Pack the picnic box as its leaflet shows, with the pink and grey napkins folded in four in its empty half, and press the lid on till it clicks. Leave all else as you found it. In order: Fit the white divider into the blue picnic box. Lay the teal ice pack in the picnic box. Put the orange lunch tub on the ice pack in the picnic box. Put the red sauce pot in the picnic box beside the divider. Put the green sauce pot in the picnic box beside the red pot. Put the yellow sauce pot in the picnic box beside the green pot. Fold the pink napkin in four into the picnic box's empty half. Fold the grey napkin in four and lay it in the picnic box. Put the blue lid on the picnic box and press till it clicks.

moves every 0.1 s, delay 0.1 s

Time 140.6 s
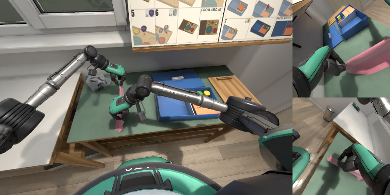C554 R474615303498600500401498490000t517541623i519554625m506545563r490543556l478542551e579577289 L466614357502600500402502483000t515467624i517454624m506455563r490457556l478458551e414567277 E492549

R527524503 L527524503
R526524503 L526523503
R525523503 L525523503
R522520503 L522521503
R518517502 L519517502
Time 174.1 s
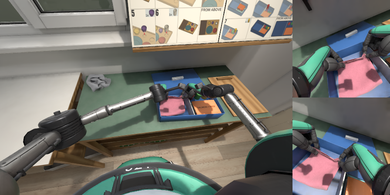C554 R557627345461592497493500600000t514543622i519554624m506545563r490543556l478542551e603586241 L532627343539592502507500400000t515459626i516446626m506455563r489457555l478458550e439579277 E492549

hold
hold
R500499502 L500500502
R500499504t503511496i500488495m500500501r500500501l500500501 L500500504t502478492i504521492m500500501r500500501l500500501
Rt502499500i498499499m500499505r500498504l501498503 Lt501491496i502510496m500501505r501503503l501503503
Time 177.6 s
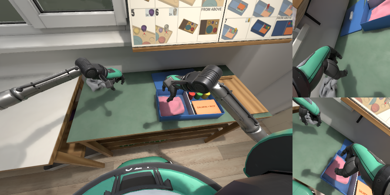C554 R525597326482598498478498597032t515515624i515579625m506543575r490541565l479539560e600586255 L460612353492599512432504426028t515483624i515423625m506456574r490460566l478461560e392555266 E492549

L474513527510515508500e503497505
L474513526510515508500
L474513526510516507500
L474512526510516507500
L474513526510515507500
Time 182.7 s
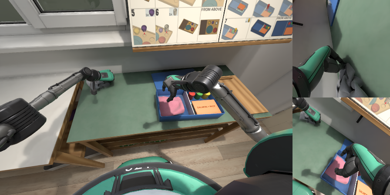C554 R525597326482598498478498597032t515515624i515579625m506543575r490541565l479539560e600586255 L436637385482585550406500466000t513461625i517451625m506456567r490460560l479460554e413566277 E492549

Lm500500497l500500498
L501499500l500499498
L503492500m500499498r499499499l500499499
L505485499
L506481498i508537474r500499499
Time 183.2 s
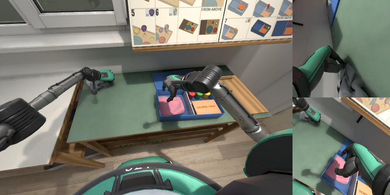C554 R525597326482598498478498597032t515515624i515579625m506543575r490541565l479539560e600586255 L437636385482585550406500466000t512460625i517452625m506456563r490459557l479459551e413566277 E492549

L506481498r500498499e488488499
L506481499
L506482499
L504489499
hold
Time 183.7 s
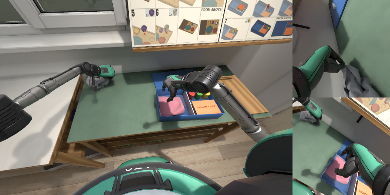C554 R525597326482598498478498597032t515515624i515579625m506543575r490541565l479539560e600586255 L440626385482585550406500466000t511460625i518452624m506455563r490457556l478458551e407561276 E492549

hold
hold
hold
R482501494500503501500 L505479489496500499500
R465502489500505503500 L510459479491501497500
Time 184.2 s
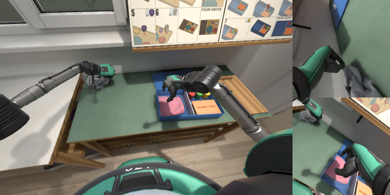C554 R525597326482598498478498597032t515515624i515579625m506543575r490541565l479539560e600586255 L440625384482585550406500466000t511460625i518452624m506455563r490457556l478458551e406560276 E492549

R456501486500507505500 L510449475489501496500
R456501486500507505500 L509451473488502496500t511470482i505521483
R456502486500507505500 L506451472488502496500t511476486i503514489e482475493
R457502486499507505500 L502452470489501496500t511479487i502508493
R457502486499507505500 L495455467490501496500t507515508i495475513m500502502r500501501
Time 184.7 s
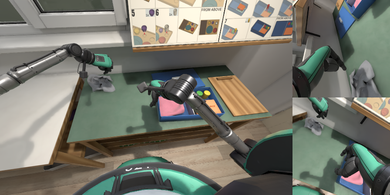C554 R504599319475597500489497599032t515515624i515579625m506543575r490541565l479539560e584595259 L445602371488593535405500468000t508442617i522475612m506453562r490457556l478458551e396549272 E492549

R457502486500507505500 L489457464490501495500m500503506r500502504l501501503
R457502486500507505500 L483460462491500495500m500503508r500502506l501502505
R460502487500506504500 L480463461491500496500m500502508r500502506l500502506
R475501492500504502500 L479463461491500496500t506506502i498488505m500501506r500501505
R491500497 L480463461491500496500i499489504m500501504l500500503
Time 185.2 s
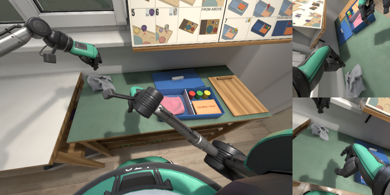C554 R481600312467594503502498600032t515515624i515579625m506543575r490541565l479539560e564601259 L439580352495598520405502469000t507451622i519460621m506456569r490459562l479460556e385541261 E492549

R500499500500500501500 L480464461491500496500m500500503r500500502e485485474
L480464461491501496500i500491503m500500502e487485474
L481465462491501495500t506505502r500500501
L483468463492500496500m500500501
L490476469
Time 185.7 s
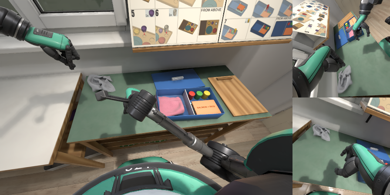C554 R479600312466594503503498600032t515515624i515579625m506543575r490541565l479539560e562601259 L429562331503600506405504469000t507452622i519458622m506456573r490460565l479460559e377534247 E492549

R500500500 L497484477498500499500i500491503
L501492487t505505501
hold
Li500491503l500501501
Lt504503502i501492503
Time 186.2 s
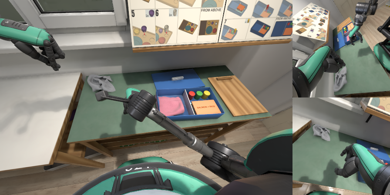C554 R479600312466594503503498600032t515515624i515579625m506543575r490541565l479539560e562601259 L427555321505600502405505469000t508453622i519458623m506456574r490460566l479460559e374532240 E492549

Li501493503l501500500
Li501492503m500500499
Lt503504501i500493502l500500499
Li500493502m501500500
Lm500500501
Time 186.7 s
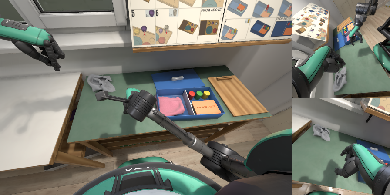C554 R479600312466594503503498600032t515515624i515579625m506543575r490541565l479539560e562601259 L427555321505600502405505469000t509454622i520453624m506456573r490460566l479461559e374532240 E492549

Lt503502501i501495502
Li501495502m499500500
Lm500500499
Lr500500499
Lt502502501i501497501
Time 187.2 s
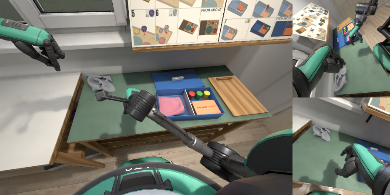C554 R479600312466594503503498600032t515515624i515579625m506543575r490541565l479539560e562601259 L427555321505600502405505469000t509454622i521452625m506456573r490460565l478461559e374532240 E492549

Lt502501500m500500499
Lt502500500i500499500m500500498r500500499l501499499
Lt502499500i500501500m500500497r500499498l501499498
L501508506500497501500t502503501i501499501m500500498r500500498
L504524517501491502500t502516503i500487504m500500501r499500500l500501500
L506537525503487503500t501531502i500472503m500500503r500500502l500500502
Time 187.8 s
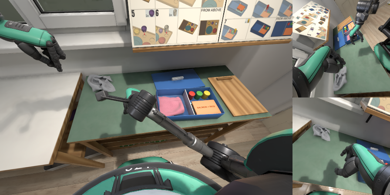C554 R479600312466594503503498600032t515515624i515579625m506543575r490541565l479539560e562601259 L427558323504600502406504466000t510456622i522451625m506456571r490459563l479460557e374533241 E492549

L507542528503486503500t502532501i499469502m500500503r500500502l500500502
L506542528503485503500i498475498m500500502r500500502
L506541528504485503500t502510500i498488498e504507511
L506541528504485503500t502503500i497496499
L507540529504485504500i497499499
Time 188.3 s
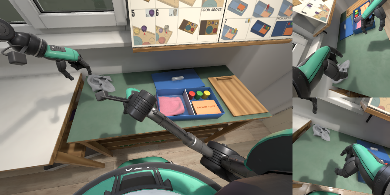C554 R479600312466594503503498600032t515515624i515579625m506543575r490541565l479539560e562601259 L430579337498600507418502443039t513490624i519416626m506456574r490460566l479461559e376537246 E492549

L507541529504485504500i497500499
L507540529504485503500
L506540529504486503500
L506539531504487503500
L506539532503488503500t501499500i499500500e519513526
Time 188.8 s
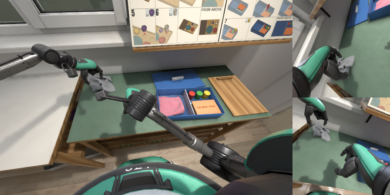C554 R479600312466594503503498600032t515515624i515579625m506543575r490541565l479539560e562601259 L433600353490599510436501424039t514490624i516416626m506456574r490460566l479460559e382544256 E492549

L506539532503489503500
L505538533503489503500
L505539532503488503500
L504529525503490503500
L503514513
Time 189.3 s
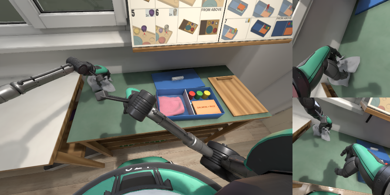C554 R479600312466594503503498600032t515515624i515579625m506543575r490541565l479539560e562601259 L436621370483598510453501412038t515490624i515416625m506456574r490460566l479460559e394552269 E492549

hold
hold
L499500499
hold
L500502500
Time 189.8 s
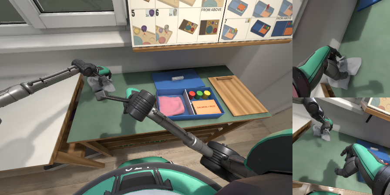C554 R479600312466594503503498600032t515515624i515579625m506543575r490541565l479539560e562601259 L436622372482598511455502411038t515490624i515416625m506456574r490460566l479460559e397554272 E492549

L499512501499500500500
L497523502
L495529502
L496528501500500501500
L497523500
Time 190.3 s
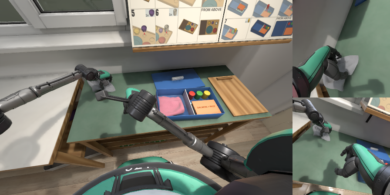C554 R479600312466594503503498600032t515515624i515579625m506543575r490541565l479539560e562601259 L434632372482598510455501411038t515490624i515416625m506456574r490460566l479460559e400558273 E492549

L500517500
L500509500
hold
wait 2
L500503499499500500500t500495500i500505500
hold
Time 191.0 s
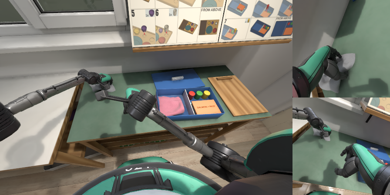C554 R479600312466594503503498600032t515515624i515579625m506543575r490541565l479539560e562601259 L434638373481598511455501411038t514489624i515418625m506456574r490460566l479460559e402561273 E492549

Lt501495500
L499503499i501505500
Lt501496500
Li501505500
Lt501495500
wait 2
Lt501498500i501502500
Lt501493499i501508499m500500499r500500499l500500499
Lt501487499i501514499m500500497r500500497l500500497
Lt502485498i502516498l501500497
Lt502486498i502514498m500500497r500500497
Lt501488498i501513498m500500497r500500497l501499498
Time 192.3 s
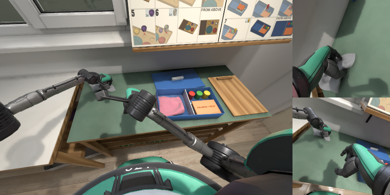C554 R479600312466594503503498600032t515515624i515579625m506543575r490541565l479539560e562601259 L434638373481598510455501411021t515477623i515427625m506456572r490460563l479460557e402561273 E492549

Lm500500497l500500498
Lt500494499i501509498m500500497r500500497l500500498
Lt500495499i501509498m500500497l500500498
Lt500495499m500500497r500499497l500499498
Lt500496500i501506499m500500497l500499498
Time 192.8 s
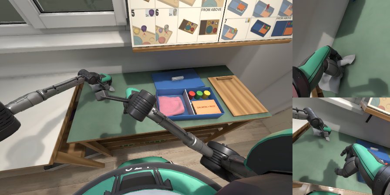C554 R479600312466594503503498600032t515515624i515579625m506543575r490541565l479539560e562601259 L434638373482598510455501411001t516464621i516439623m506457567r490460559l479460554e403561273 E492549

Lt500496500i501506499m500499498r500499498l500499498
Lt500497500i501506499r500499498
Lt500497499i501506499m500499499l500499499
Lt500497499i500506499m500499499r500499499
Lt500496499r500498499
Li501506498
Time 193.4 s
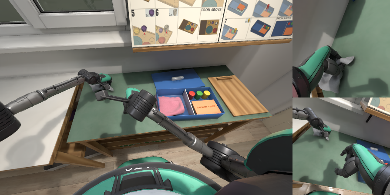C554 R479600312466594503503498600032t515515624i515579625m506543575r490541565l479539560e562601259 L434638373482598510455501411000t516459621i516444623m506455563r490458556l478458551e403561273 E492549

Lt500495499i501507498
hold
Lt500495499
Lt500494498i501508497
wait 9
L499494499t501490496i502512495
L499486499t501489496i502513495e494491500
L500480501t501492497i502511496e493488500
L500479500t500497500i501505499
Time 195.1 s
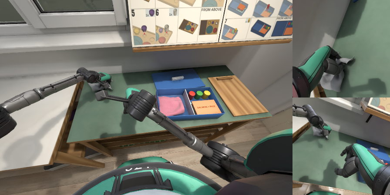C554 R479600312466594503503498600032t515515624i515579625m506543575r490541565l479539560e562601259 L434634372481598510455500411000t516459622i516445623m506455562r490457555l478458551e401559273 E492549

L500480499t500499500i501504499
L500480500t500498500
L500488500t500497499i500505499
hold
hold
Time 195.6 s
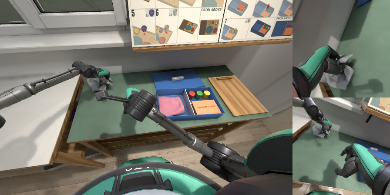C554 R479600312466594503503498600032t515515624i515579625m506543575r490541565l479539560e562601259 L434626372481598510455500411000t516460623i516445624m506455562r490457555l478458551e398555272 E492549

Lt500496499i501505498
Lt500495499
L500499500
hold
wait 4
R491502507500502505500t500506500i500495500 L500488488498498495500
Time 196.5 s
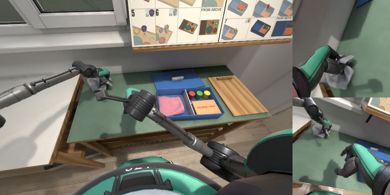C554 R479600312466594503503498600032t515515624i515579625m506543575r490541565l479539560e562601259 L434626373481598510455500411000t516459623i516445624m506455562r490457555l478458551e398555272 E492549

R482504515501504511500e499499504 L499476476495495490500
R478505518501505513500i500495500e502497509 L497472469494494488500t500495498i501507498
R478504518502505513500t500503500i500497500m500500499e500498507 L498475467494495488500t500493497i501509497
R478504518502504514500t501509499i501491499m500500498r500500498l500501498e500497508 L499480466494495486500t501491497i502511496
R478505517501504514500t500501500i500497500m500501500r500499501l500500499e499498508 L499485467493494484500t501488496i502512495
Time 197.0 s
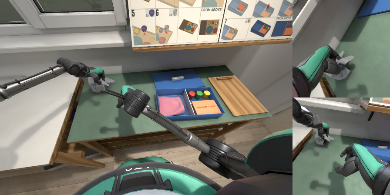C554 R469602320449586508511498599022t515521624i515573625m506543574r490541565l479539560e561600261 L434615359498600501462501408000t516460623i516445624m506455562r490457555l478458551e389551263 E492549

R478506517501505514500t500498500i500501500m500500501l501500500e497498507 L498490466493493483500t501486495i502514494
R477505518502505514500m500500501e496497509 L498494465493493482500t502484494i503516493
R477504518502505514500l500500501e494498506 L497496464494493481500
R479505516501504513500 L498497467494494483500
R487503510501503508500 L499497479496496489500i502517493
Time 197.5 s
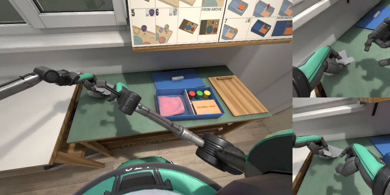C554 R456604329431571514519499598022t515521624i516573625m506543574r490540566l479539560e559599265 L434610341530595493474501403000t517459623i518445625m506455562r490457555l478458551e379548247 E492549

L500499491
Lt500487495i501514494
Lt500492497i500509497
Lt499494498i499507498
Li500507498
hold
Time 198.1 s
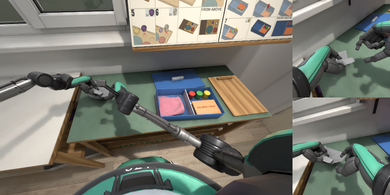C554 R454604331428567516521500598022t515521624i516573625m506543574r490540566l478539560e557599264 L434610337536593491476500403000t516460624i516446625m506455562r490457555l478458551e377547242 E492549

Lt500493498
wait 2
Li501507497
R499500500501500500500
R497499499508500499500
R494498497516501498500 Lt500493498
R493498497519501498500
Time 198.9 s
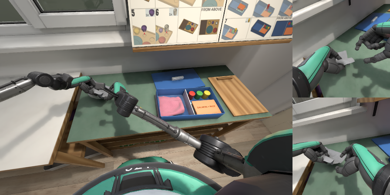C554 R453604331428566521521492597022t515521624i516573625m506543574r490540566l478539560e557599264 L434610337536593491476500403000t516460624i516445625m506455562r490457555l478458551e377547242 E492549

R492498497519501498500
R491499498517502498500
R489500499514502498500e493500498
R486501501
R483501504502500500500
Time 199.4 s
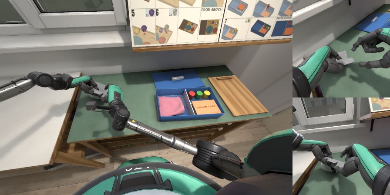C554 R448604331432560542523463590022t515521624i516573625m506543574r490540566l478539560e555601260 L434610337536593491476500403000t515459624i516445625m506455562r490457555l478458551e377547242 E492549

R482501505
R484501504
R491501502
hold
hold
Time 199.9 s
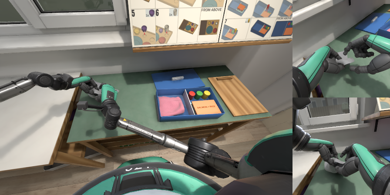C554 R441604333432560542523463590022t515521624i516573625m506543574r490540566l478539560e548600262 L434610337536593491476500403000t515459624i516445625m506455562r490457555l478458551e377547242 E492549

hold
Rt500503500i500497500
Rt500504500i500496500
Rt500504500i500496500
Rt499503500i499496500
Rt499503500i499496500
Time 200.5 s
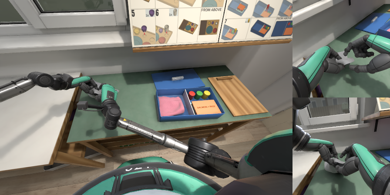C554 R441604333432560542523463590017t515524624i516569625m506543574r490540566l478539560e547600262 L434610337536593491476500403000t515459624i516445625m506455562r490457555l478458551e377547242 E492549

Rt500503500i500495500
Rt500503500i500495500
Rt500503500i500495500
Rt500503500i500495500
Rt500503500i500495500
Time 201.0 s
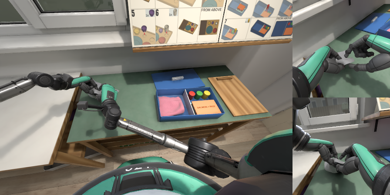C554 R441604333432560542523463590010t515528624i515563626m506543574r490540566l478539560e547600262 L434610337536593491476500403000t515459624i516445625m506455562r490457555l478458551e377547242 E492549

Rt500503500i501495500
Rt500503500i501494500
Rt500504500i501494500
Ri501494500
Rt500504500i501494499
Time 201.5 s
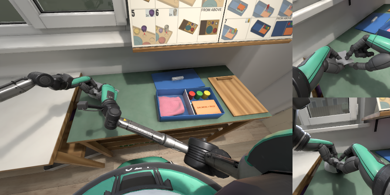C554 R441604333432560542523463590001t515533624i516555626m506543574r490540566l478539560e547600262 L434610337536593491476500403000t515459624i516445625m506455562r490457555l478458551e377547242 E492549

Rt500504500i501494498
Rt500504500
Rt500505500
Rt500504499
Rt501512496i501490496m500500498r500501498l501500498
